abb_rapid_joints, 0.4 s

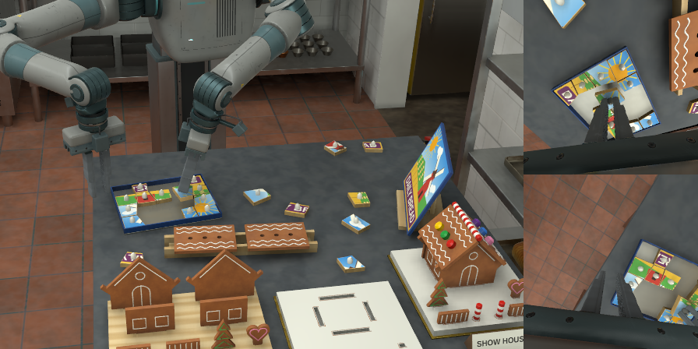R joints 90 62 -91 95 -90 89 22, 604 -451 78, 0 0 -100, -19 98 0, 22. L joints 98 -18 -116 47 130 -67 120, 631 -254 63, -12 -24 -96, 91 -42 -1, 11. Torso joints 670. Base. Camera 2128 -719 1048, -78 35 -52, 39 92 3
T_ROB_R: MoveAbsJ [90.1,62.2,-90.8,95.2,-90.2,89.2,21.9], vmax, fine, tool0;
T_ROB_R: g_MoveTo 22.4;
T_ROB_L: MoveAbsJ [98.2,-17.8,-116.1,47.3,129.9,-66.9,120.4], vmax, fine, tool0;
T_ROB_L: g_MoveTo 10.9;
Set_torso [669.5];
Set_base [0.0,0.0,0.0];

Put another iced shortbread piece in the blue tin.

T_ROB_L: MoveAbsJ [98.2,-18.0,-116.3,47.7,129.5,-65.6,122.5], vmax, fine, tool0;
T_ROB_L: g_MoveTo 8.4;
